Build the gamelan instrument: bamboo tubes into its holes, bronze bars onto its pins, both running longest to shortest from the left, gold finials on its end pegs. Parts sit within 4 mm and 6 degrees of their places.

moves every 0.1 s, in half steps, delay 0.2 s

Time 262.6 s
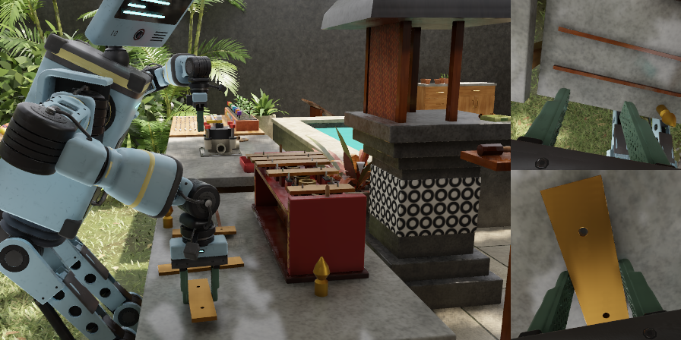C513 R472620484500600500403500477048e411532450 L451561682500600500514500401054e400518739

R555420559500464500500
R556420561500464500500
R555422562500464500500e574488522
R554422560500464500500e577480530
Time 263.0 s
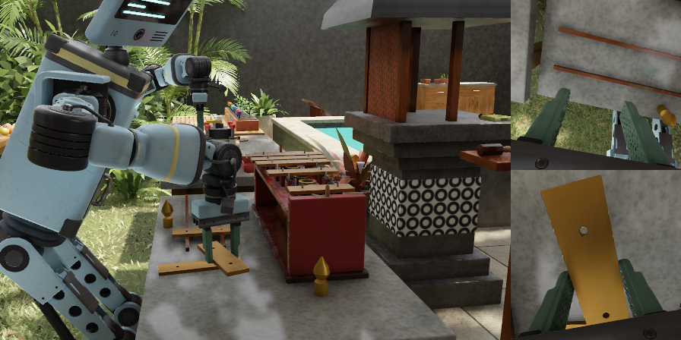C513 R484602497500600500412500452048e421532452 L451561682500600500514500401054e400518739

R555422559499464498500
R555424559499464498500
R556426561500464500500
R558432562502464499500
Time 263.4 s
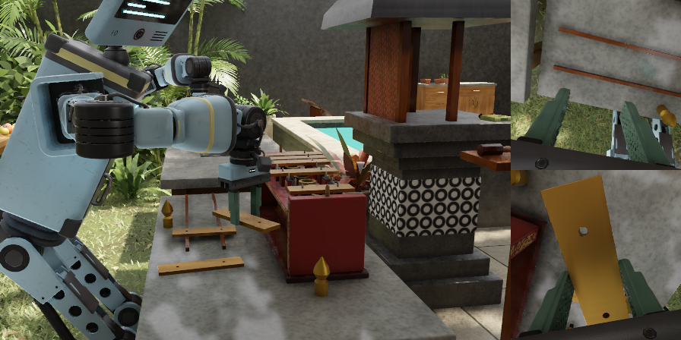C513 R494587508500600500426500433048e438528459 L451561682500600500514500401054e400518739

R558442562502464499500
R556454563500462500500e563472556
R556466563500462500500
R559478564501464497500
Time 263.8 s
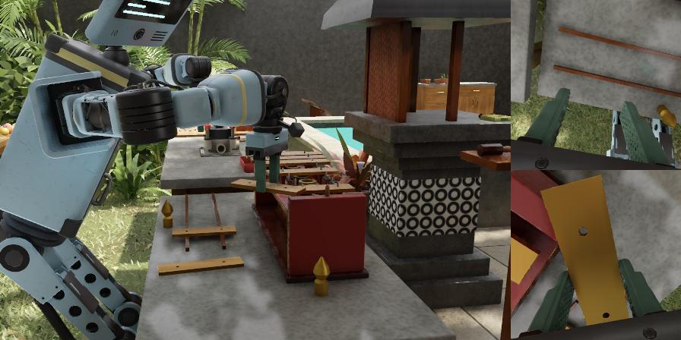C513 R509571524500600500451500413048e453524469 L451561682500600500514500401054e400518739

R558490562501464497500
R558494562499462498500
R558496562500462500500
R555498562502464499500
